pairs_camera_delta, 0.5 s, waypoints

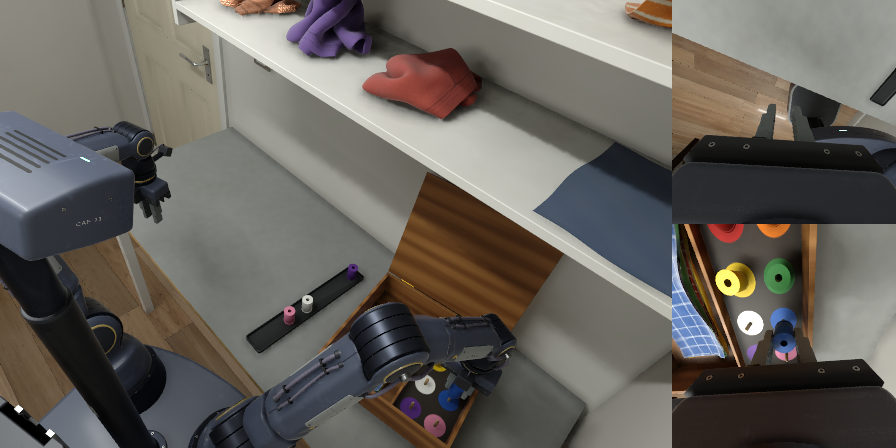R 277 374 985, -10 70 70, 80 47 -36, 29. L -460 -22 1083, -10 70 70, 87 40 -28, 23. Base. Camera 1835, 10 -70 -70

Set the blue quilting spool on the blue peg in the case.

R: position x=+0 y=+3 z=+3 rotation rx=-0.1 ry=-0.4 rz=-0.4 grip=-4 | L: position x=+0 y=+0 z=+0 rotation rx=+0.0 ry=-0.3 rz=-0.1 | base forward=+0 left=+0 turn_left=+0.1
